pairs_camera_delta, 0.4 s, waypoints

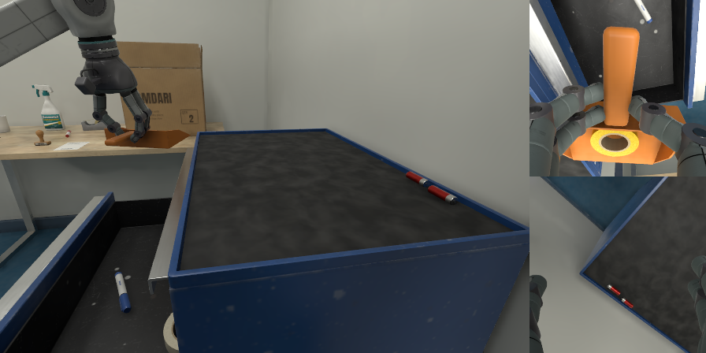R 178 -188 206, -1 93 37, -83 -21 52, 126, tips 0 -75 146, 12 74 147, -12 74 147. L -289 -92 558, 2 83 55, -99 -4 10, 17, tips 0 17 145, 12 -18 146, -12 -18 146. Camera 1159, 1 -93 -37

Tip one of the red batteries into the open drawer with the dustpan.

R: position x=+0 y=+0 z=+1 rotation rx=+0.1 ry=+0.0 rz=+0.0 | L: position x=+91 y=+15 z=-36 rotation rx=-0.3 ry=+16.0 rz=+6.2 grip=-15 thumb thumb_x=+0 thumb_y=-30 thumb_z=-16 index index_x=+0 index_y=+27 index_z=-12 middle middle_x=+0 middle_y=+28 middle_z=-13
